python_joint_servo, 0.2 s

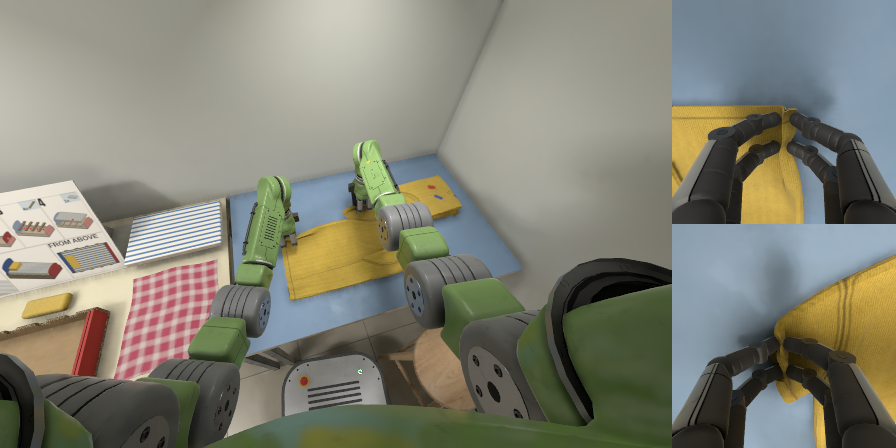R joints -1 46 11 29 148 103 -36, 664 -185 793, 0 0 -100, -100 -9 0, 1, tips 18 -11 144, 18 7 142, -18 9 143, -18 -9 143. L joints -12 11 35 53 137 123 -25, 557 93 793, 0 0 -100, 100 9 0, 8, tips 19 13 144, 18 -11 144, -18 -12 144, -18 11 144. Torso joints 702. Base. Head -8 56. Camera 105 -10 1536, 55 -8 -83, -14 -99 0
right.servo_j([-0.023, 0.796, 0.192, 0.500, 2.579, 1.793, -0.625])
right.gripper.move(0.001)
right.move_thumb(0.018, -0.011, 0.144)
right.move_index(0.018, 0.007, 0.142)
right.move_middle(-0.018, 0.009, 0.143)
right.move_ring(-0.018, -0.009, 0.143)
left.servo_j([-0.216, 0.196, 0.611, 0.927, 2.396, 2.152, -0.439])
left.gripper.move(0.008)
left.move_thumb(0.019, 0.013, 0.144)
left.move_index(0.018, -0.011, 0.144)
left.move_middle(-0.018, -0.012, 0.144)
left.move_ring(-0.018, 0.011, 0.144)
torso.move(0.702)
base.move(0.000, 0.000, 0.000)
head.move(-0.140, 0.978)

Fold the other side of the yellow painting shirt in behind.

right.servo_j([-0.023, 0.796, 0.192, 0.501, 2.579, 1.793, -0.626])
right.gripper.move(0.006)
right.move_thumb(0.018, -0.014, 0.145)
right.move_index(0.018, 0.011, 0.144)
right.move_middle(-0.018, 0.011, 0.144)
right.move_ring(-0.018, -0.011, 0.144)
left.servo_j([-0.216, 0.195, 0.609, 0.930, 2.398, 2.148, -0.437])
left.gripper.move(0.002)
left.move_thumb(0.019, 0.011, 0.144)
left.move_index(0.018, -0.008, 0.144)
left.move_middle(-0.018, -0.009, 0.144)
left.move_ring(-0.018, 0.009, 0.144)
head.move(-0.143, 0.978)
